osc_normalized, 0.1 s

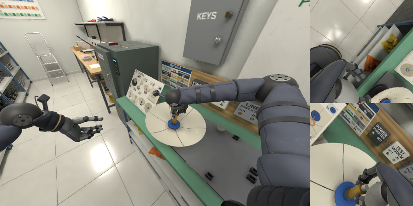R 525 -276 1034, 1 1 -100, 61 -79 0, 17, tips 14 30 124, 24 61 125, 7 62 126, -10 42 56, -22 41 51. L 505 121 1112, 25 -92 -31, -6 -33 94, 41, tips 15 -19 125, 23 -75 126, 7 -75 125, -10 -40 66, -21 -39 60. Base. Camera 133 -25 1469, 76 -24 -61, -30 -95 0

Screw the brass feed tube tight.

[-0.004, 0.002, -0.001, -0.002, 0.003, -0.279, 0.95, -0.002, -0.032, 0.013, 0.004, 0.015, 0.005, -0.001, 0.015, 0.005, 0.000, 0.000, 0.006, 0.000, 0.000, 0.000, 0.000, 0.000, 0.000, 0.000, 0.000, 0.000, 0.14, 0.000, 0.000, 0.000, 0.000, 0.000, 0.000, 0.000, 0.000, 0.000, 0.000, 0.000, 0.000, 0.000, 0.000, 0.000, 0.000, 0.000, 0.000]
